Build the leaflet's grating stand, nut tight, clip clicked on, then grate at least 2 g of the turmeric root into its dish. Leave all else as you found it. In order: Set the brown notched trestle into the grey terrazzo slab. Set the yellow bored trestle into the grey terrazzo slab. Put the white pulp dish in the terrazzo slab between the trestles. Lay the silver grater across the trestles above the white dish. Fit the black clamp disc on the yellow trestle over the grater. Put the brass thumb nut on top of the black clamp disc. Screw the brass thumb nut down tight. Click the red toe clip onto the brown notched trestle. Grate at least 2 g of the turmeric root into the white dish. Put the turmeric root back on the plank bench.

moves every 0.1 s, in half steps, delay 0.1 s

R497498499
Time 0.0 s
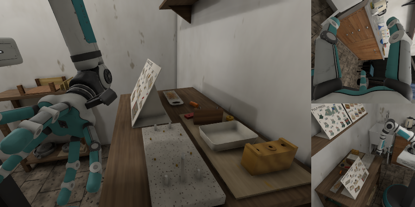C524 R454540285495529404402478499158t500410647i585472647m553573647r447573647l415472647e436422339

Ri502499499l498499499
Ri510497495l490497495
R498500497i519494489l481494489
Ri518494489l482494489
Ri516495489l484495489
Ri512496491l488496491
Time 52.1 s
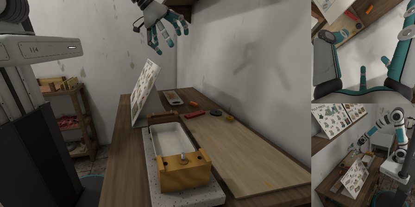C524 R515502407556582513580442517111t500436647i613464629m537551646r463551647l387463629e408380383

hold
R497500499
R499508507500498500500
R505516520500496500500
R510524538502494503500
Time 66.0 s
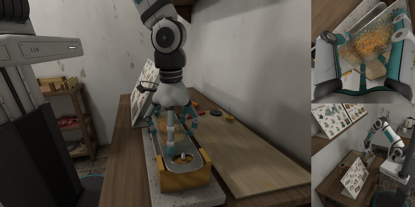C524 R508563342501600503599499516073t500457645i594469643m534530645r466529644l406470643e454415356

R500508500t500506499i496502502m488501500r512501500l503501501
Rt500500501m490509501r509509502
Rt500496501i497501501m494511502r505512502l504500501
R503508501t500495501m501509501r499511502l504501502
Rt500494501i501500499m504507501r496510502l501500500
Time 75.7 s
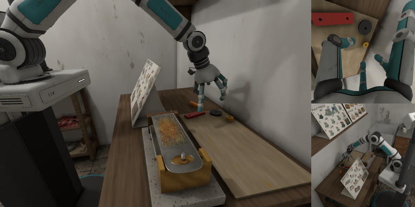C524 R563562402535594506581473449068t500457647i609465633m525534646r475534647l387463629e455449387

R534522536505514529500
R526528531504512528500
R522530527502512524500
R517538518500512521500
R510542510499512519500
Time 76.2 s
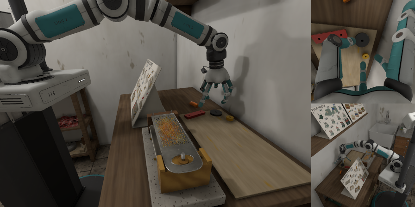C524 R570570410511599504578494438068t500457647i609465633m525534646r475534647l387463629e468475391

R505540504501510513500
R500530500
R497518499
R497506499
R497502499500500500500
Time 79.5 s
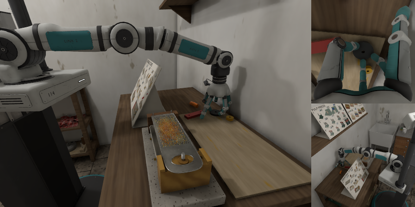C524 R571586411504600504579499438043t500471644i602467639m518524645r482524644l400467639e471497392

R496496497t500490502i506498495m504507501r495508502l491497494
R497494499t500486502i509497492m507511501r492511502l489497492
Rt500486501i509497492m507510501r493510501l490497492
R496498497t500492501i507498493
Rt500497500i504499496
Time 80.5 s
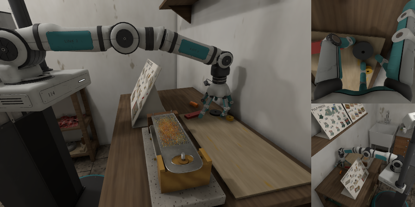C524 R571586411504600504579499438072t500456646i609465633m526536646r474536646l387464629e471497392

R496506497
R496506497
R497506499
hold
Rr500501501
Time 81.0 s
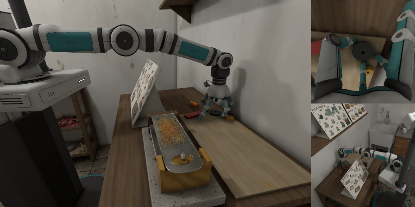C524 R571587411504600503579499438071t500456646i609465633m526536646r474535645l387464629e471499392

hold
Rr500502502
Rt500501500m499499500r500501501
R495502498t500505500m497496500r503498501
Rt500508500m495493500r505495501
Rt500510500m494491500r506492501
R494502501t500501500m499499500r501499500
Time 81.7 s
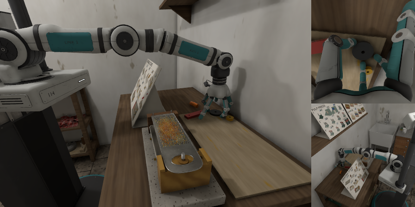C524 R571587410504600503579498438060t500463646i609465633m521530647r476532647l387464629e471499392

Rt500506498i502499498m497495498r505495498l502500502
Rt500511496i499500501m494492496r506493497l505501505
Rt500513495i496501504m493490496r508490496l507502506
Rt500511496i494502504m494490496r505493498l508503507
Ri494502504m494489496l507502505
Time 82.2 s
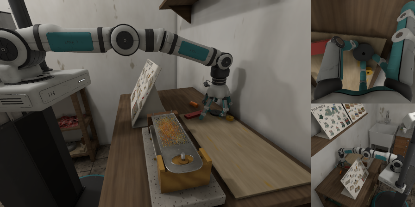C524 R571587411504600503579499438052t500467645i605466636m520529646r480528645l395466636e471498392

Ri494502504l504502503
Ri494502504l503501502
Ri493502504l505502503
Ri493502504
Ri494502503m494489496l504501503
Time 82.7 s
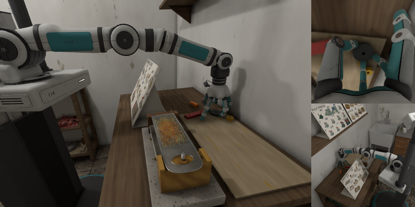C524 R571587411504600503579499438052t500466645i595469642m520529646r480528645l402468641e471498392

R496498497i494502503l505501502
R496486497l503501502
R494468497m495489496r504495498l501500500
R489446488500502500500l502501501
R480432472500504500500
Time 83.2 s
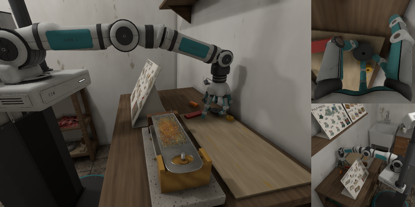C524 R570582410504600503578499438052t500466645i590471645m520528646r480528645l406469643e471491391

R467430450500508500500
R457434430500512500500l502501501
R449444421500514500500
R446454416500514500500
R445462414501514502500l502501501
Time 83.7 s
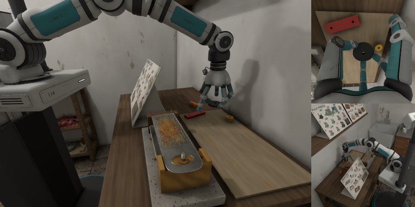C524 R559566392505600503571499430052t500466645i590471645m521528646r480528645l408470644e463461383

R444464412499516503500
R443468410498516501500
R442472409500516500500
R442476409500518500500
R444478408498520501500
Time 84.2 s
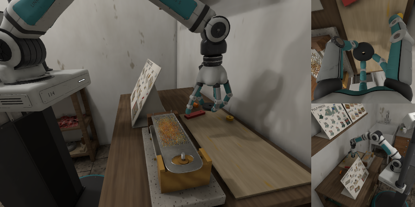C524 R544558368505600503560499420052t500466645i590471645m521528646r480528645l410471645e452444372

R442480409499520503500
R442482409501520502500
R442486409500520500500
R442486409498520501500
R442488409498522501500
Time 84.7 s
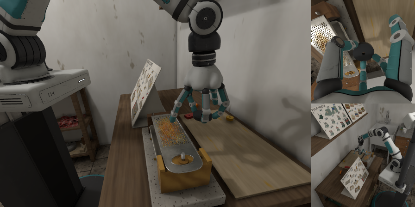C524 R529554343505600502543499410052t500466645i590471645m521528646r480528645l410471645e442435362

R442490409500522500500m495488496l501500500
R442492409500522500500
R443496410498522501500
R449500421498518501500
R458504437500514500500
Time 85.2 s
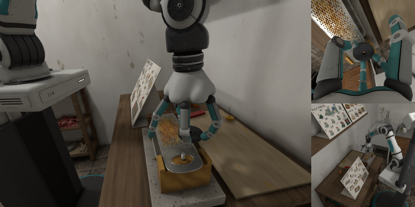C524 R514553319506600500524499403052t500466645i590471645m521528646r481528645l411471645e435432353

R474510462500510500500
R489516484
R495512496
R497504499498500501500
R498500501t501511496m493488496r503496499
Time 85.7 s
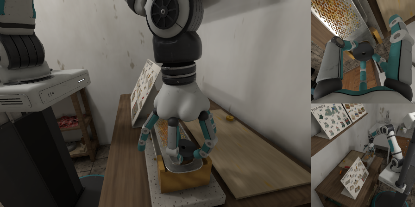C524 R511556313505600500520499402052t500466645i590471645m521528646r481528645l411471645e434432351

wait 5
R498498501
hold
hold
R498500501500500496500
R497502502499500494500
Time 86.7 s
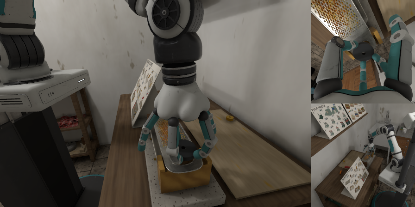C524 R511556314506600500520499402052t500466645i590471645m521528646r480528646l411471645e434432351

R497506502499500494500
R498510501t501511496m493487494r502496498
R500512500
R498512501
R498512501
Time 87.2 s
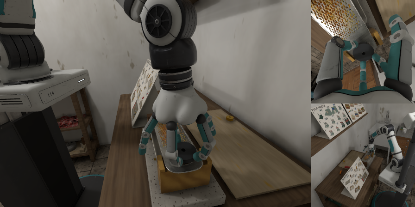C524 R511559314509600499520498402052t500466645i590471645m520528646r480528645l411471645e435433351

R497512499
R499512498
R498512501t501510497m494490496r504495499
R498508501
Rt501510496m494493497
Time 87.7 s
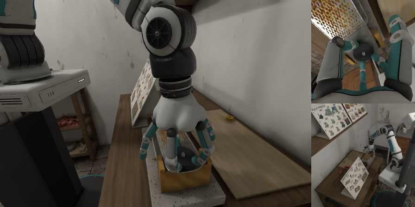C524 R511562314510600499520497402049t500468645i590471645m519525645r478527646l411471645e436434350

hold
Rt501510496r506495497
R497506499
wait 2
R498504501500502500500t501509497m494493498r507496498
R497500502498502497500
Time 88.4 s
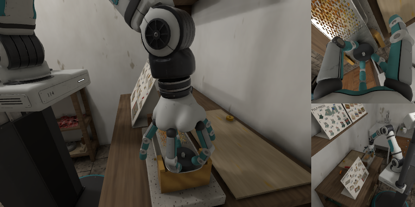C524 R511562314510599499520497402049t500468645i590471645m519525645r478527646l411471645e436433350

R497496502496500493500
R497490502495500491500t501509496m492492496r508495497
R496488500496500493500
R497490499497500495500
hold
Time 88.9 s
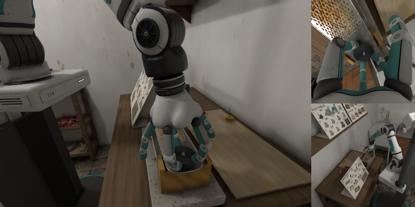C524 R511560314516599495519492402049t500469645i590471645m519525646r479528646l411471645e432431352

R498498501
hold
hold
R497500502501500493500t501508497m491492495
R496504500500502488500
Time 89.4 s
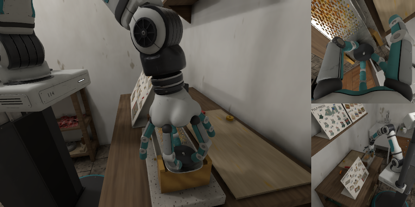C524 R511560315519598495519492402049t500469645i590471645m519525646r479528646l411471645e432430352

R496508500500502491500
R497510499
R498508501
Rt501508498r509494497
R498502501
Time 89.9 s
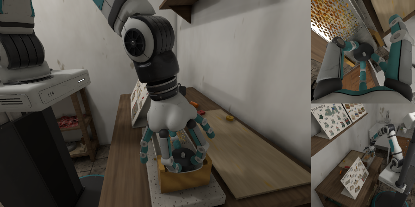C524 R511562315522597495518491402049t500469645i590471645m519526646r479528646l411471645e432430352

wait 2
Rt501505498m493494496r507495497
Rt500502499m497498499r502498499
Rt500499500m500501500r500501500
hold
Rt500499500m501501500r499501500
Rt500498500m501501500r499501500
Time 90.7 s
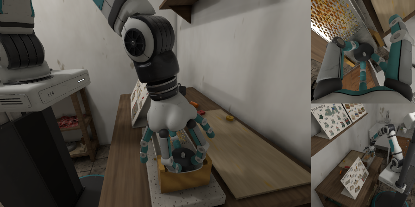C524 R511562315522597495518491402051t500469645i590471645m519527646r479529646l411471645e432430352

Rt500496500m503503500r498503500
Rt500492501i508498496m504506500r496506501l492497496
Rt500490501i513496492r495507501l485495491
Rt500489502i513496492m503504500r495508501l484495490
Rt500490502i513496491r495506501l486496490
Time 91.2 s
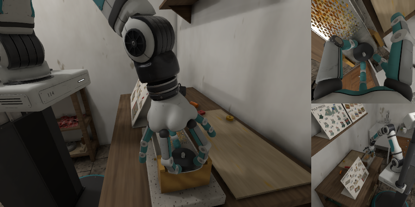C524 R511562314523597495518491402063t500462645i598468640m523532646r476533646l401468640e432430352

Rt500492502i510497493r498503501l490497492
Rt500492502i508497494r501498500l493497494
R497502502t500493502i506498495r503496500
Rl497499498
R497502502t500494502
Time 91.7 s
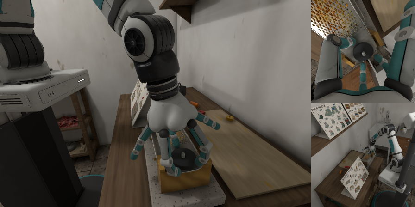C524 R511562314523597495518491402069t500457646i612464630m524533646r475535647l388463630e432430352

R497494502t500495502
R497484502
R498470501t500500501
R498460501t500505499
R497466499
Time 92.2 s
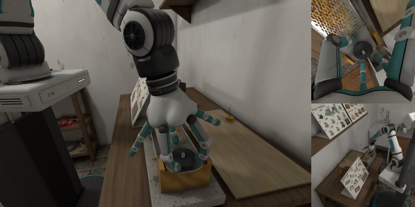C524 R511558315522597495518491402070t500453648i613464630m524533646r476534646l387463629e429428353

R497476499t500504498
Rt500502499
R500494500
hold
R498498501
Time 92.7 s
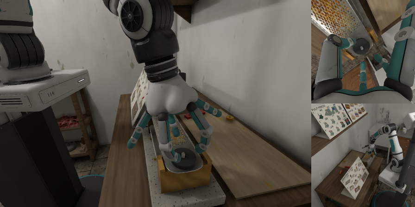C524 R511553314522597495518491402067t500458646i613464630m524533646r476534646l387463629e427427354

hold
Rt500493502i497501502m504506502r496506502l504501503
Rt500481504i488504509m513519504r487518504l512504509
Rt500461502i479506514m521529503r478531502l521507514
Rt500462499i479507512m523531499r476533498l522507514
Rt500472496i486504506m517523496l517505509
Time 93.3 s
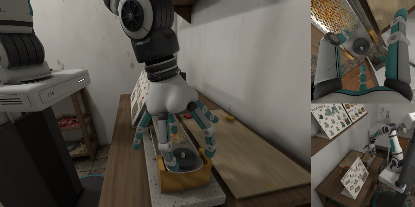C524 R511554315522597495518491402134t500423650i592470645m543560650r456561650l405469642e427427354

Rt500487497
Rm504506498
hold
hold
R506492510499496498500t500504500i498501500m499498500r500499500l503501501
